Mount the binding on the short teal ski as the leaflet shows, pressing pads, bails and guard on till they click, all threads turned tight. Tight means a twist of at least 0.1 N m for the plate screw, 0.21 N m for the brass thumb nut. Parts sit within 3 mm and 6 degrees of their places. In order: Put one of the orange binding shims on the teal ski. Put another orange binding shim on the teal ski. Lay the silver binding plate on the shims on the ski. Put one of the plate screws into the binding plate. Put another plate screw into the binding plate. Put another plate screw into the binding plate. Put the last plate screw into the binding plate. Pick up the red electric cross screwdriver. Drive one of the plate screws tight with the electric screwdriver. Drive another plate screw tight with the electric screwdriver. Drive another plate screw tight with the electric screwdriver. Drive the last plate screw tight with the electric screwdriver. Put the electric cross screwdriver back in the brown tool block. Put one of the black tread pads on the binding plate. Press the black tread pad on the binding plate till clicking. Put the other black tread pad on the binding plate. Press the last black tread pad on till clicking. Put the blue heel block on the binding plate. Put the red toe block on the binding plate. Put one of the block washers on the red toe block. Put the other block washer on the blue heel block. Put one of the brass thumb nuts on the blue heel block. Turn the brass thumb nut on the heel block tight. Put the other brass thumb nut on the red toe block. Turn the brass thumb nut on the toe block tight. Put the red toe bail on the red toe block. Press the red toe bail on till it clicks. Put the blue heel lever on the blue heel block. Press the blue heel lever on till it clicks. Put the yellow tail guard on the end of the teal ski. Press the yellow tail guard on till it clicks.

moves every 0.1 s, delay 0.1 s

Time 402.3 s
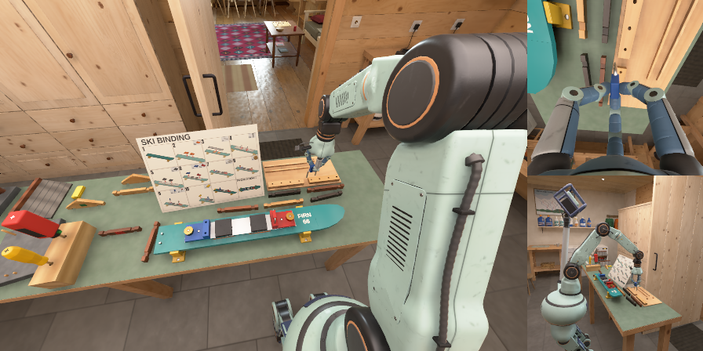C551 R549632371500600501521499598008t500487645i510507646m491505645e551522299 E491552

R460495476499482500500
R459495476499482500500i484487489m514492491
R459495476500482500500
R459495475500482501500
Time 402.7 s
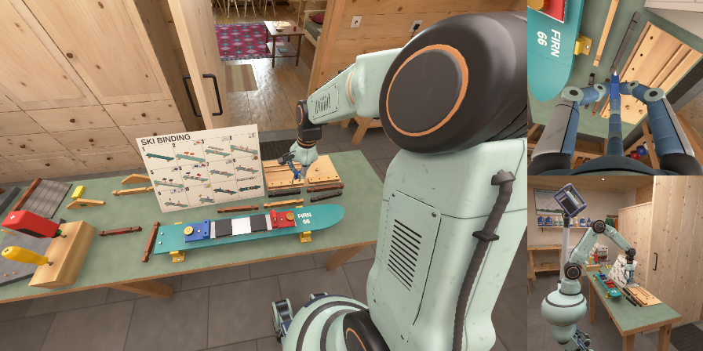C551 R531630360501600501495499600008t500487645i510506646m491505645e545517291 E491552

R460494476499482501500
R460494476499482500500
R459495476499482500500
R459495476500482501500
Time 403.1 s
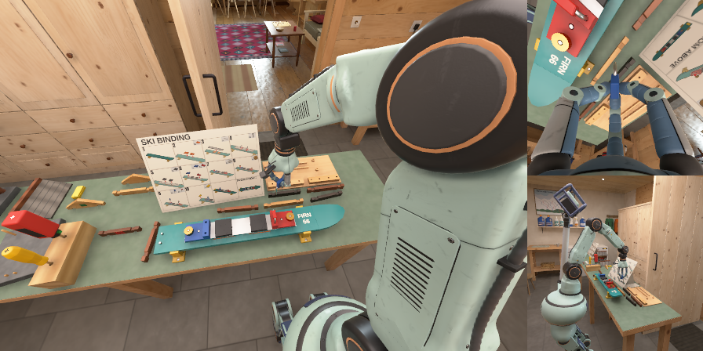C551 R514627349501600501468500595008t500487645i510506646m491505645e540514284 E491552

R460494476500482501500
R460494475499482500500
R459495476499482500500i485486489m513492492
R459495476500482501500
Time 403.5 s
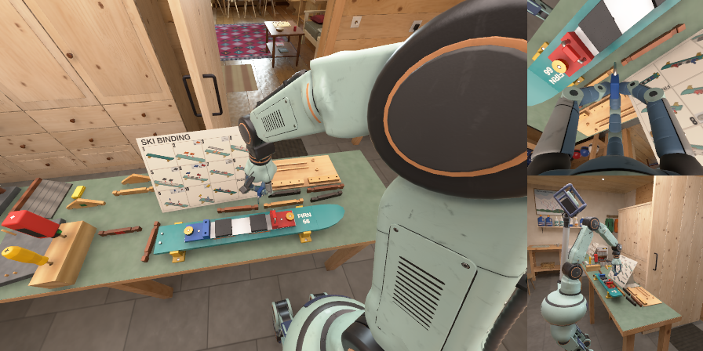C551 R496625339501600501444500583008t500487645i510506646m491505645e536512280 E491552

R459495476500482501500
R460494476499482500500
R460495476499483500500
R459495476499482501500
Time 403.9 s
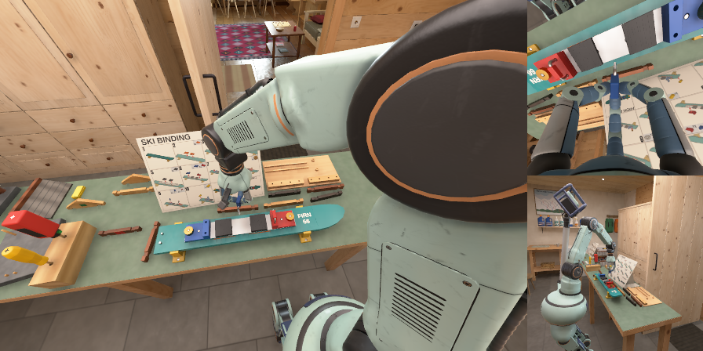C551 R478622328501600501424500564008t500487645i511506646m491505645e530512277 E491552

R462495477500483501500
R465495479500484500500
R472497484499488500500
R480498489499491501500
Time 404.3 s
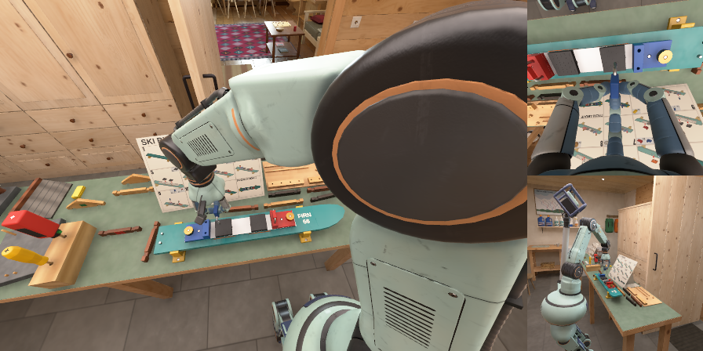C551 R462620319501600501410501544008t500487645i511506646m491505645e524513275 E491552

R488498493500495501500
R494499496500497500500
R497500498
Rt501515492m512492492
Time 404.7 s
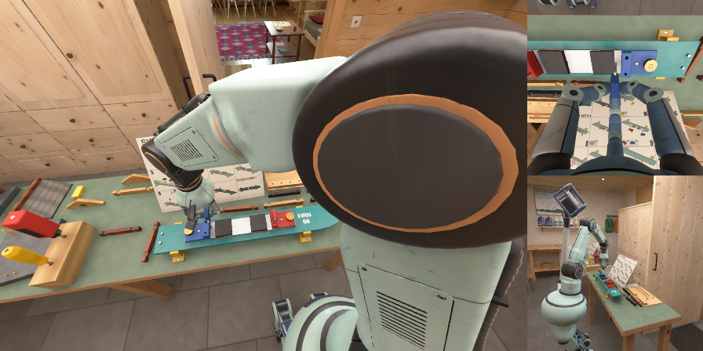C551 R458620316501600501407500537008t500487645i511506646m491505645e521514275 E491552

hold
hold
hold
R499501500498500500500
R496503500495500500500
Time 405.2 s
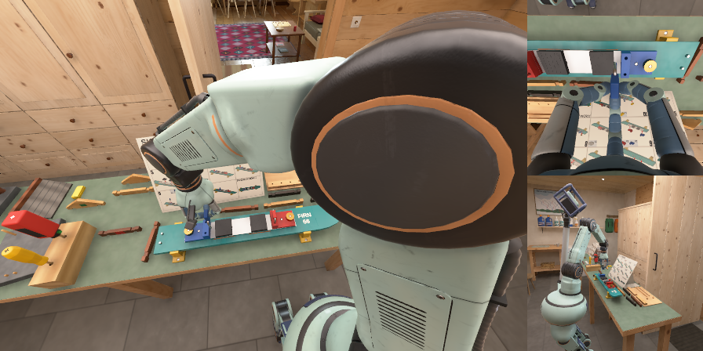C551 R457620316501600500407500537008t500487645i511506646m491505645e521514275 E491552

R491508501490499499500
R487512500486498498500t501515492i485485488m511492493
R487513500487498498500
R491510500490499498500
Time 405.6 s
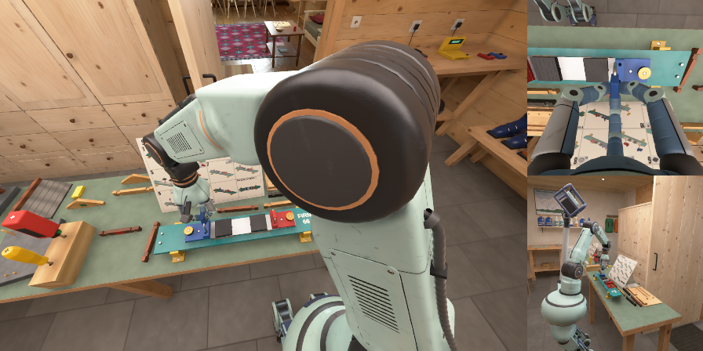C551 R453624315503599485407508535008t500487645i511506646m491505645e515519280 E491552

R496506500
R499502500498500500500
R500500500
hold
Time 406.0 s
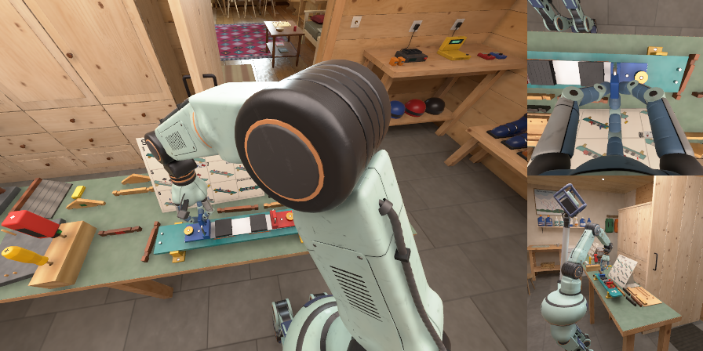C551 R452626315504597478406512533008t500486645i511506646m491505645e511524284 E491552

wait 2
Rt501515492i484485488m510493494
R500500500501501499500
R500501500502502499500
R500501500502502500500
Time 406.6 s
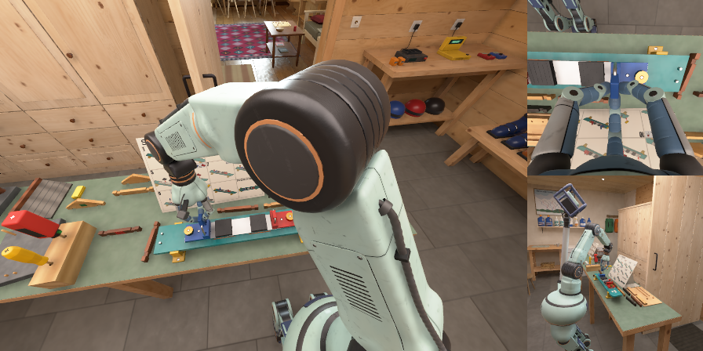C551 R452626315505598479407512535008t500486646i511506646m491505645e511524284 E491552

R500502500
R500502500
R500504500
R500506500
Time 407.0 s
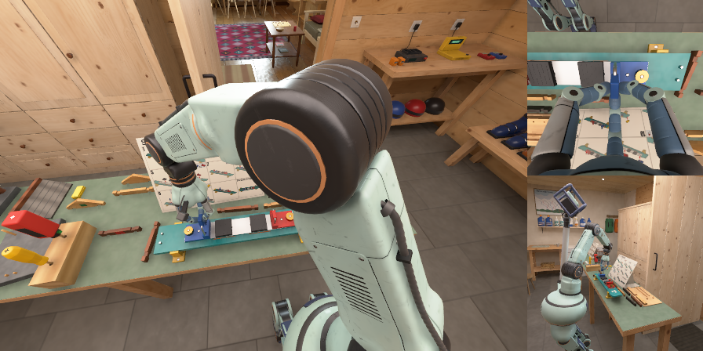C551 R451627315504598480407511536008t500487645i511506646m491505645e511523284 E491552

R500500500
hold
hold
Rt501515492i485486489m509494495
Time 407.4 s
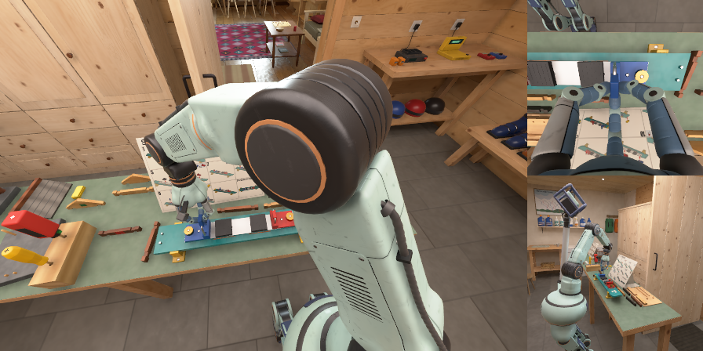C551 R451627315504598480407511536008t500486646i511505646m492504645e511523284 E491552

Rt501515492
Rt501515492i484486488m508494495
Rt501515492
R500499500t501515492
R500499501t501515492
R500498502t501515492i484485488
R500499502500500501500t501515492
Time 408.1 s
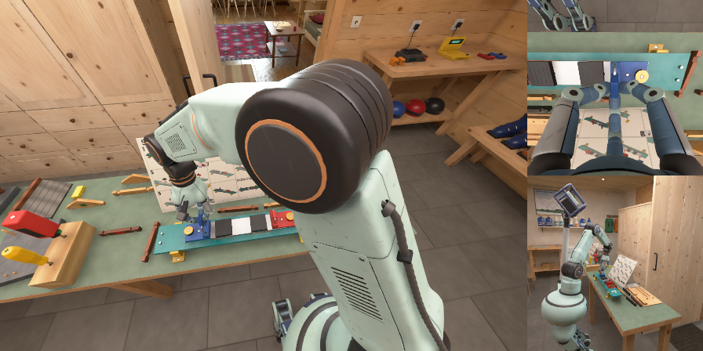C551 R452626315504598480407511536008t500486646i511505646m491504645e511523284 E491552

R500499502t501515492
Rt501515492
Rt502516492
Rt502516492m507495496
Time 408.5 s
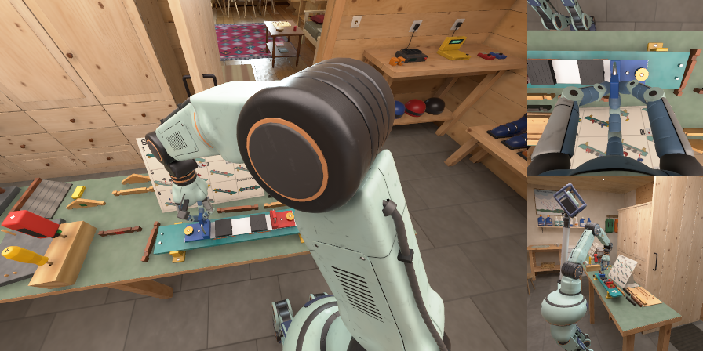C551 R452626316503598480407510536008t500486646i511505646m491504645e512523284 E491552

Rt502516492
R500501499500501501500t502516492
Rt502516491
R500502499t502516491
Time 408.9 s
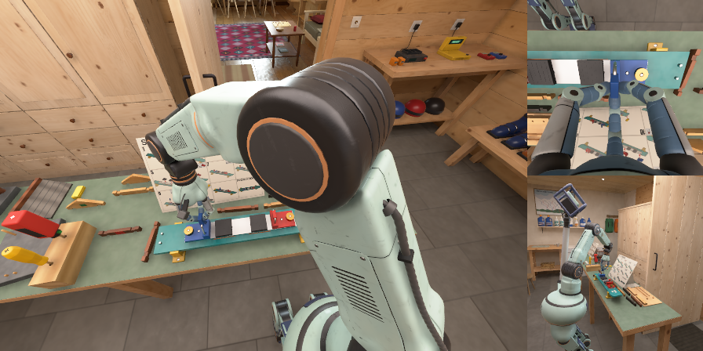C551 R451626316503598480407510536008t500486646i511505646m491504645e512523284 E491552

R500503500t502516491
R500504500t502516491
R500506500t502516491
R500500500t502515491
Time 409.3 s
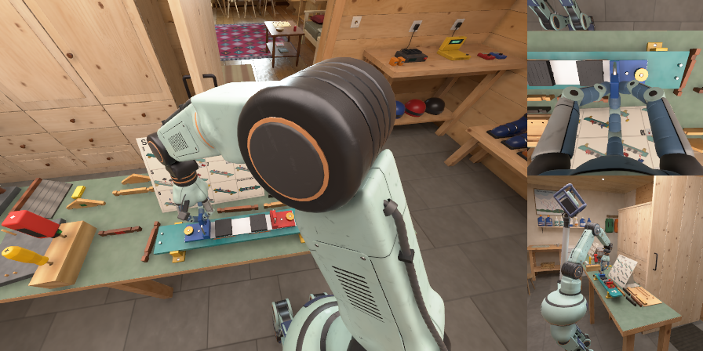C551 R451627316502598480407509537008t500487646i511505646m491504645e512523284 E491552

Rt502515491
Rt502516491
Rt502516492
Rt502516492i485485488
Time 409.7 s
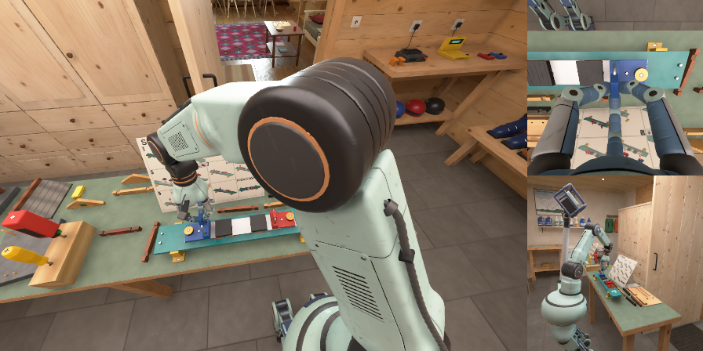C551 R451627316502598480408510537008t500486645i511505646m491504645e512523284 E491552

Rt502516492
Rt502516491i484485488
R500500500t502516491
R500498500t502516491
R500494500t502516491
R500490500t502516491
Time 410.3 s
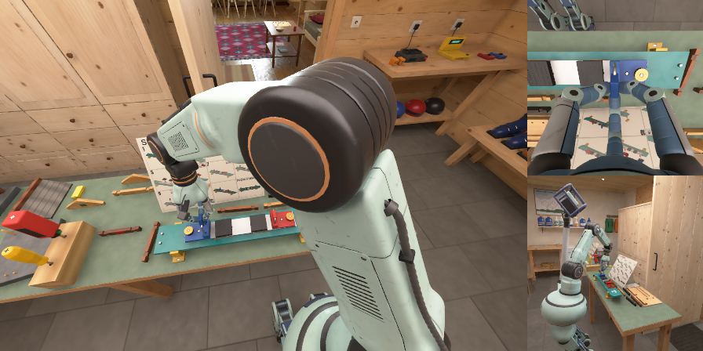C551 R452626316502598480408510537008t500486646i511505646m491504645e512523284 E491552

R502487500t502516491
R504487501t502516491
R506490501t502516491
R508495502500500499500t502516491
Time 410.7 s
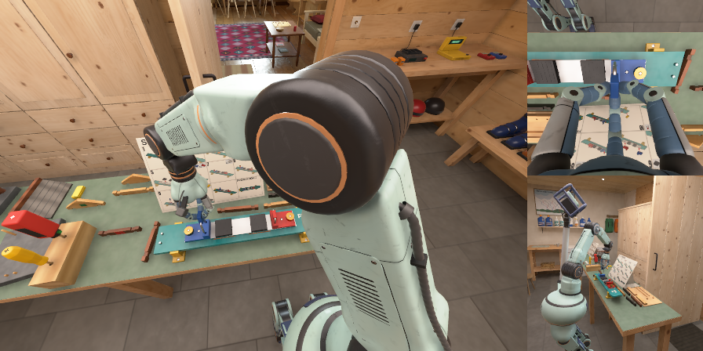C551 R452621316502598480407510537008t500486646i511505646m491504645e514521282 E491552

R509498502t502516491m506495496
R508499502t502516491
R505500501t502516491
Rt502516491
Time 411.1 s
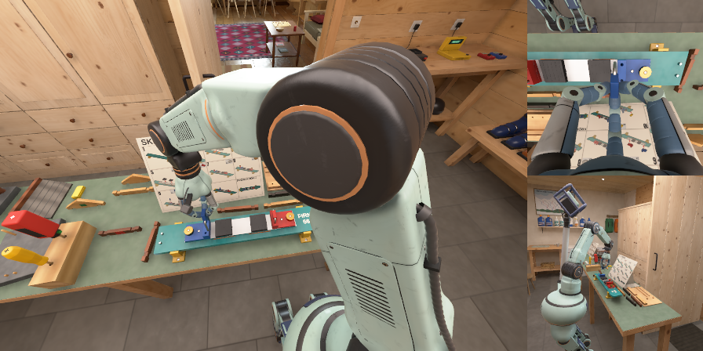C551 R456620317503598480408510537008t500486646i511505646m491504645e516520282 E491552

R500500500t502516491
Rt502516491
Rt502516491
Rt502516491
Rt502516491
Rt502516491
Rt502516491
R499501500502500500500t502516491
R498502499503499500500t502516491m506496497
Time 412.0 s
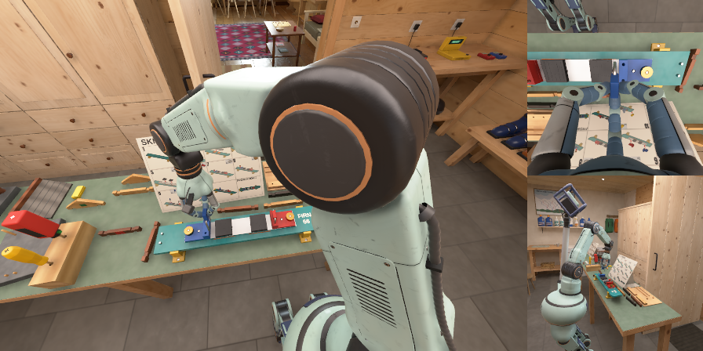C551 R456620317503598480408510537008t500486646i511505646m491504645e516520282 E491552

R494506497506499500500t502516491
R490511495510499501500t502516491
R490512495510499501500t502516491
R493509496508499501500t502516491
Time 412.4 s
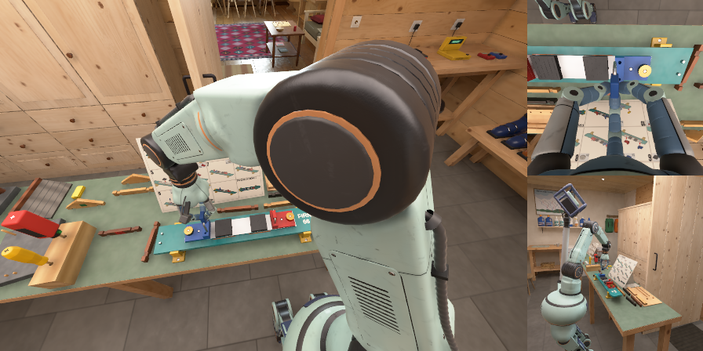C551 R453624316503600491407506536008t500486646i511506646m491505645e515519280 E491552

R496506498t502516491i485484488
R499502500502500501500t502516491
Rt502516491
Rt502516491
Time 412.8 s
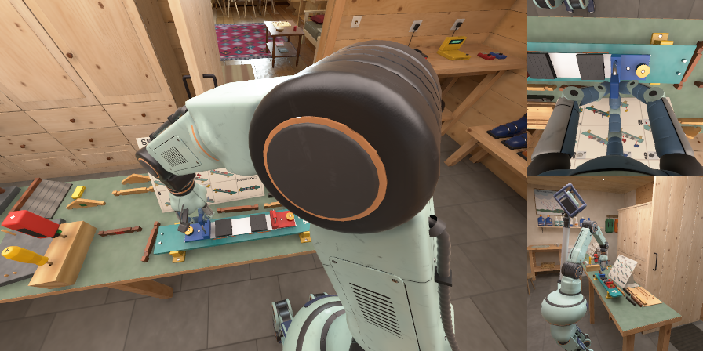C551 R452626315501600497407502536008t500486646i511505646m491505645e515519278 E491552

Rt502516491
Rt502516491
Rt502516491
R500501500t502516491
R500502500500501500500t502516491
R500502499t501516491
R500502499500501500500t501516491
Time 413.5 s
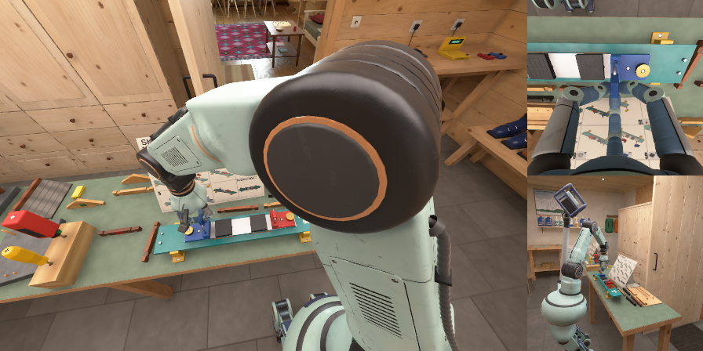C551 R452626315501600497407502537008t500486646i511505646m491505645e515519278 E491552

R500504500t501516491
R500505500t501516491
R500505500t501516491
R500506500t501516491
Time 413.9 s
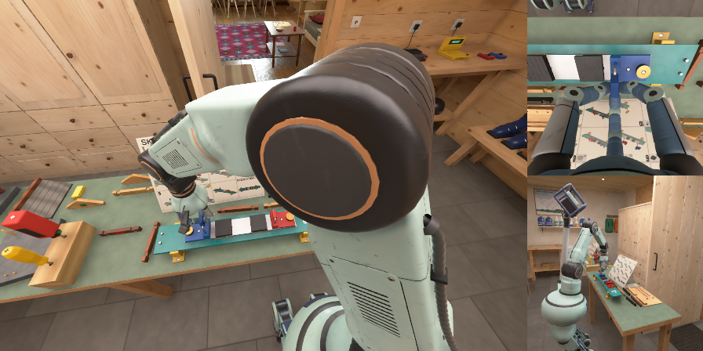C551 R452628315501600497407502538008t500486646i511505646m491505645e514519278 E491552

R501506500t501516491
R500505500t501516491
R500505500t501516491
R500505500t501516491
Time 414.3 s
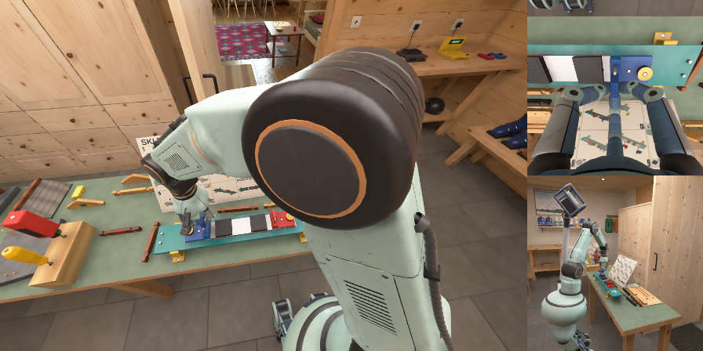C551 R452630315501600497407502538008t500486646i511505646m491505645e513520279 E491552

R500504500t501516491
R500502500t501516491
Rt501516491
Rt501516491
R500501500t501516491
Rt501512494i488490492m504497498
Rt500504498i496496497m501499499
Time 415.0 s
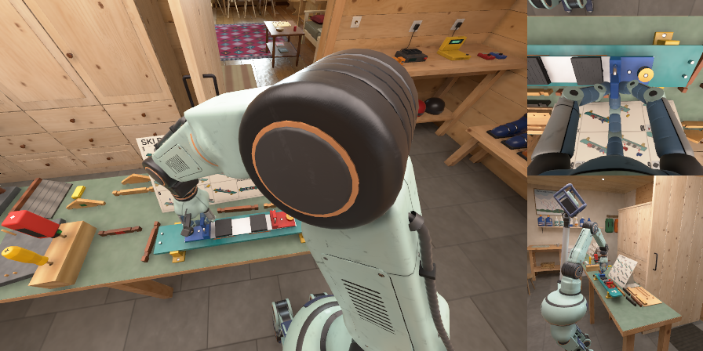C551 R452632315501600497407502538008t500487646i511506646m491505645e513520279 E491552

Rt500499500i501500500m499501500
R500500500t500497500i503501500m497501500
Rt500495500i504502500m496502500
Rt500490500i509505500m490506500
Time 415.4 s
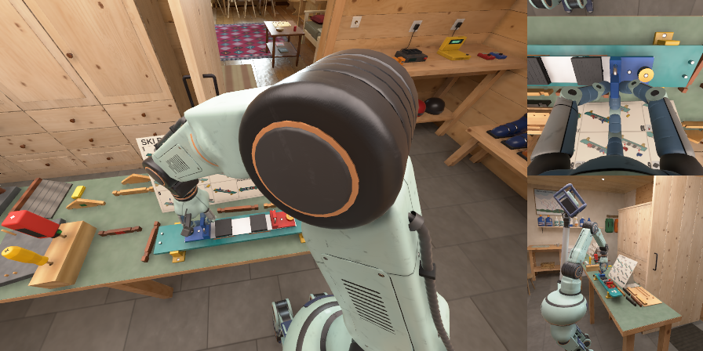C551 R452632315501600497407502538013t500484646i513507646m489506645e513520279 E491552

Rm491506501
Rt500496501i505503501
hold
hold
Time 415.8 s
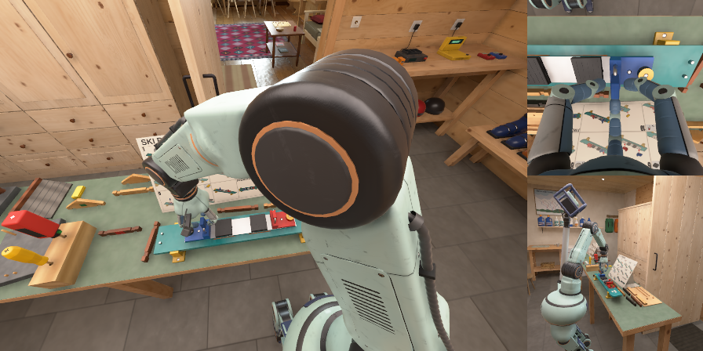C551 R452632315501600497407502538031t500476646i521511646m480511646e513520279 E491552

R500496500
R500491500
R500484498
R501481495
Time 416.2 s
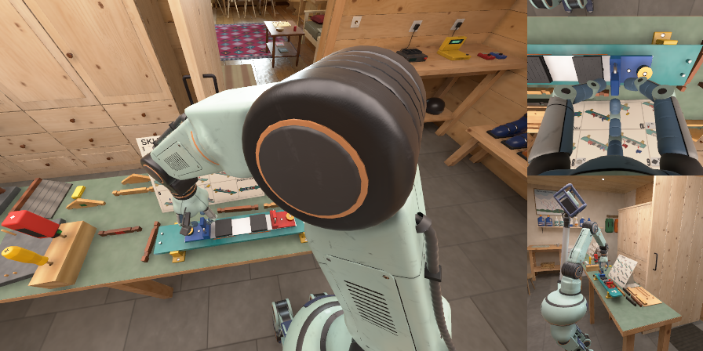C551 R452629315501600497407502538031t500476647i521511647m480512646e513520279 E491552

R502486487501500501500
R504495481502500501500
R503502484502500501500
R501506490
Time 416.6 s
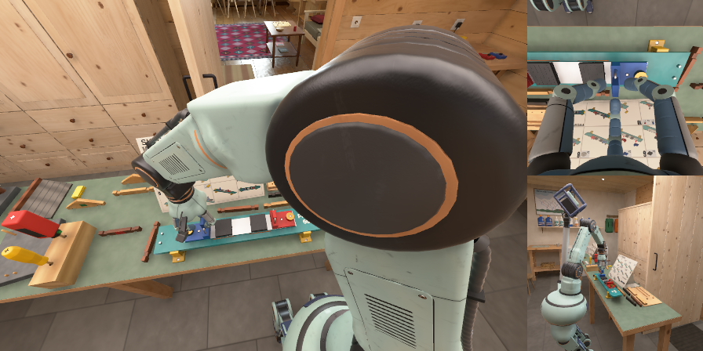C551 R453624309500600499407500538031t500476647i521511647m480512646e517516275 E491552

R500509496
R500510499
R500510500m498501501
R501513499
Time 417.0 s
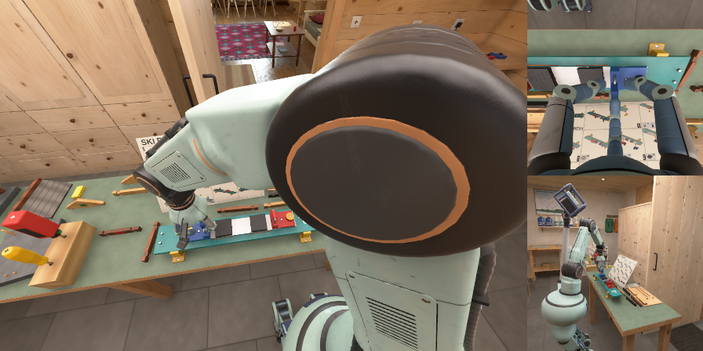C551 R453627308499600500407499538029t500476647i521511647m482510644e517516274 E491552

R501515499m495503504
R501517498m494504506
R501518497m492505508
R501518496m490506510
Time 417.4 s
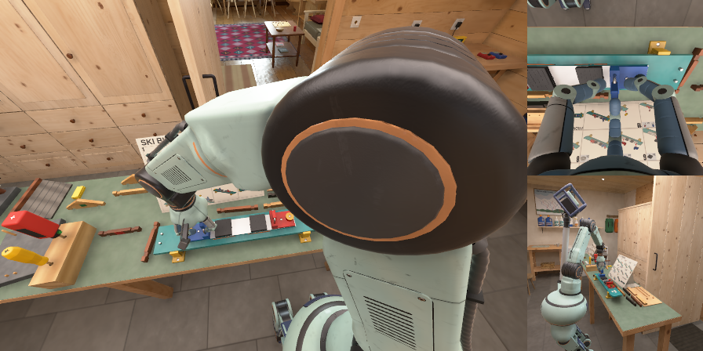C551 R452628309498600502407498538028t500476647i521511647m485509640e516516274 E491552

Rm489507511
Rm487508512
Rm486509513
Rm484510513
